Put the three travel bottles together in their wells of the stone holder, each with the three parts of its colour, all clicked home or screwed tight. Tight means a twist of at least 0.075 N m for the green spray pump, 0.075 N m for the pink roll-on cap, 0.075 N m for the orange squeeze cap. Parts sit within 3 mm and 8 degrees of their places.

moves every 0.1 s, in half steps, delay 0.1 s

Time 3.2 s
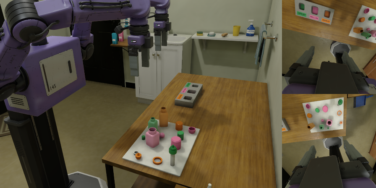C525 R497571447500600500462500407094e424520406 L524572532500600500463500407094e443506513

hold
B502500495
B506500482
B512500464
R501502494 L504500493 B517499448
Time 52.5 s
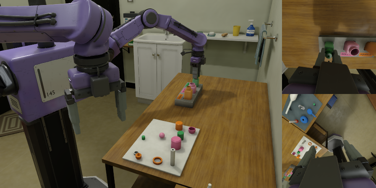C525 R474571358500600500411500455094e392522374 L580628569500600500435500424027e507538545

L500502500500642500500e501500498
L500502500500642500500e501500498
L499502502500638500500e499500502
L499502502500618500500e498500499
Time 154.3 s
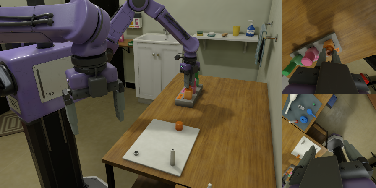C525 R473571358500600500411500455094e392522374 L560624529501600501412501453022e497515522

L499490502
hold
L498490499
hold
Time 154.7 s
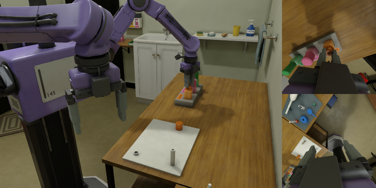C525 R474571359499600500411500455094e392522374 L561624529500600500412500453022e496515523

hold
hold
L500500500
hold
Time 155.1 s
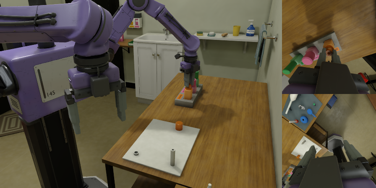C525 R474571358500600500411500455094e392522374 L560623529500600500412500452022e496514522

hold
L500504500
L500508500
L500510500
hold
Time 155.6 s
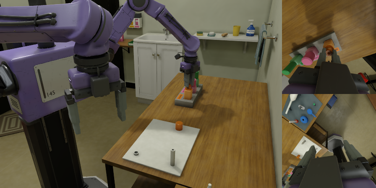C525 R474571358500600500411500455094e392522374 L560624529500600500412500453022e496515523

hold
hold
L500500500500500500512
hold
hold
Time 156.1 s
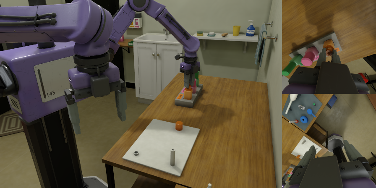C525 R474571358500600500411500455094e392522374 L560624529500600500412500453033e497515523

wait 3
L500484500
L500468500
L498454499e480480483
L495454492500498500510e481480470
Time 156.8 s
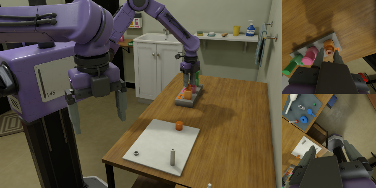C525 R474571359500600500411500455094e392522374 L561622529500600500412500452034e496514523

L489468475500486500500e483482457
L482484452500472500500e484486449
L474500419500454500500e481486430
L464508392500440500500e478488412
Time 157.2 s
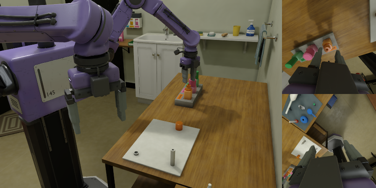C525 R474571359500600500411500455094e392522374 L559616525500600500415500447044e492511517

L455516368500426500500e472492395
L448520357499420502500e467500387
L447526352499416502500
L446530349499416502500
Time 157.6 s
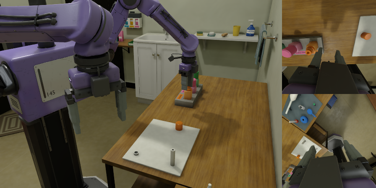C525 R474571358500600500411500455094e392522374 L553618506500600501441501419044e488509501

L447538352498416499500
L447542354498418499500
L452550369498426499500
L460552388497436501500
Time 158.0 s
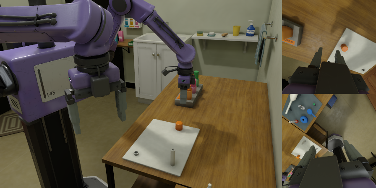C525 R474571358500600500411500455094e392522374 L543625479500600501491501400044e480514478

L473550421497456501500
L484544453499472502500
L493528477
hold
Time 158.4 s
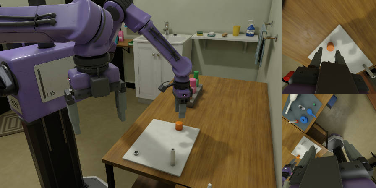C525 R474571358500600500411500455094e392522374 L539633466500600501516501401044e479519471

hold
L498500499498500499500
hold
hold
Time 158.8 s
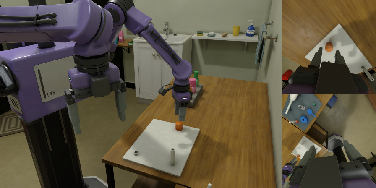C525 R474571358500600500411500455094e392522374 L538634465500600500517500402044e480519471

hold
L500518500
L498534499
L498550499
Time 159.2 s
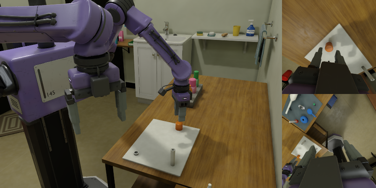C525 R474571358500600500411500455094e392522374 L538635465500600500517500401044e480519471

L498556499
L500548500
L500536500
L500520500
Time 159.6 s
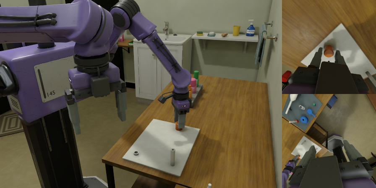C525 R474571358500600500411500455094e392522374 L538643465500600500517500401044e485523470

hold
hold
hold
L499500502500500500484
hold
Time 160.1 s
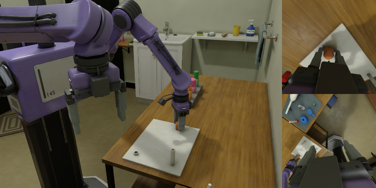C525 R474571358500600500411500455094e392522374 L538645465500600500517500401044e486525469

hold
L500500500
hold
L500500500500500500495
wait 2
L500490500
L501480503500496500500
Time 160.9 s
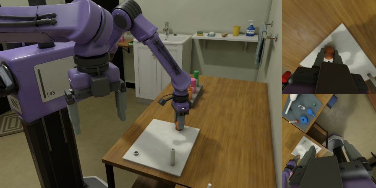C525 R474571358500600500411500455094e392522374 L538645465500600500517500401031e486524470

L504468516500484500500
L510462534500466500500
L519454558500442500500
L526450578500422500500
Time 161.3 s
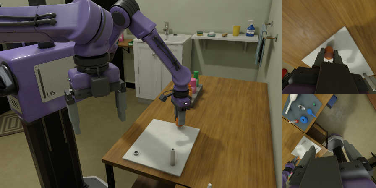C525 R474571358500600500411500455094e392522374 L539640468500600500528500404031e484522471

L531446593500406500500
L532444603502396501500
L534444607502390501500e504492512
L535444609502390501500e509496512
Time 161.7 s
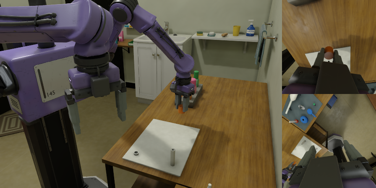C525 R474571358500600500411500455094e392522374 L545630486500600500578500438031e484519475

L536448608500388500500e515500514
L536448608500390500500
L535450609501388498500
L535450609503390499500
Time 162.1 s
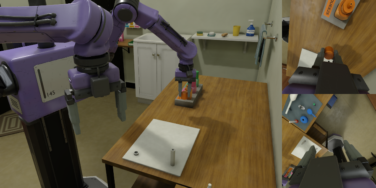C525 R474571358500600500411500455094e392522374 L551622503500600499600500496031e487518478

L533452608503388499500
L532454606502392501500
L530462597500400500500e537512527
L526468585500414500500
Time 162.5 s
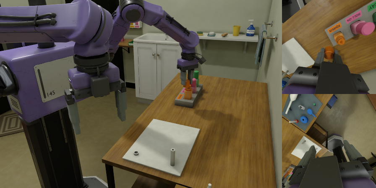C525 R474571358500600500411500455094e392522374 L555615519500600500587500549031e491519482

L520478563501436498500
L514486543503456499500
hold
L504498509500488500500
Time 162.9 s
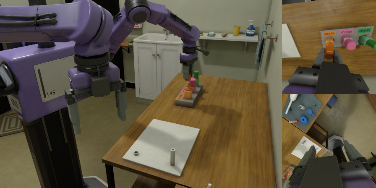C525 R474571359500600500411500455094e392522374 L559611530500600500563500578031e496521486

L501500503500496500500
hold
hold
hold
hold
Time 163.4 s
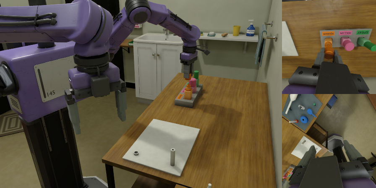C525 R474571358500600500411500455094e392522374 L559611530500600500561500579031e497521486

L503510495
L505520491
L506528490
L506528494
L502528497
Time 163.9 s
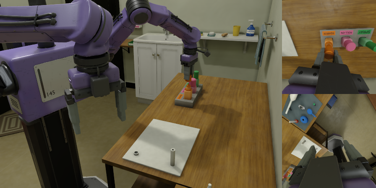C525 R474571358500600500411500455094e392522374 L560614529500600500561500579031e498522486

L501526498
L500526500
L500526500
L499526502
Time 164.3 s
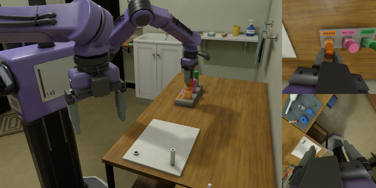C525 R474571358500600500411500455094e392522374 L560618529500600500562500579031e499524486

L500524500500506500500
L500516500500530500500e506506501
L500508500500560500500e502498508
L500504500500598500500e499488518
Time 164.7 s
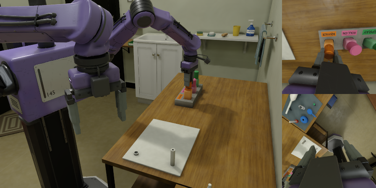C525 R474571358500600500411500455094e392522374 L560622529500600500565500576031e501525486

L500504500500626500500
L500504500499642502500
L500504500499650502500e495478539
L500504500499652502500
